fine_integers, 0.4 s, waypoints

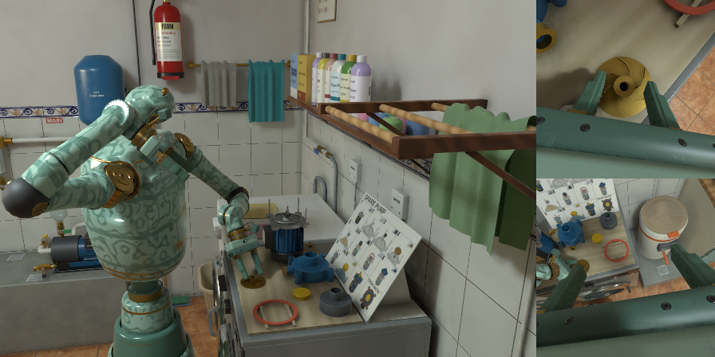R 313 -302 477, 73 15 -67, 28 -95 10, 110. L 412 -15 47, 45 -34 -82, -61 -79 0, 51. Base. Camera 767 -1378 797, -21 94 -28, 98 21 0
31326,-30241,47701,-28034,-4701,-12691,11000,41151,-1525,4730,26802,-9147,8341,5075,0,0,0

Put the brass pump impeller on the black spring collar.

31331,-30237,47683,-28033,-4701,-12701,11000,41312,-1691,3747,26797,-9181,8522,5075,28,-17,-12
